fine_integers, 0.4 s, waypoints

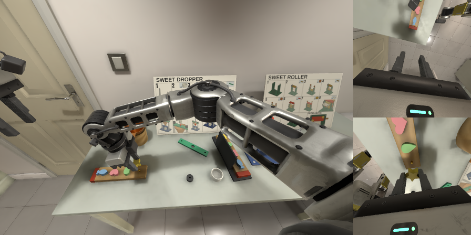R 382 74 88, -4 -22 -98, 98 -19 0, 33. L 420 300 308, 0 0 -100, -98 18 0, 36. Base. Camera 122 -21 507, 74 -19 -65, -25 -97 0
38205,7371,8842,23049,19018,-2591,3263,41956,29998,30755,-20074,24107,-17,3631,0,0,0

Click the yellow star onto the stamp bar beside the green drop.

38219,7320,4979,23056,19018,-2583,2289,41968,29982,30713,-20070,24115,-13,3631,2,-1,-1
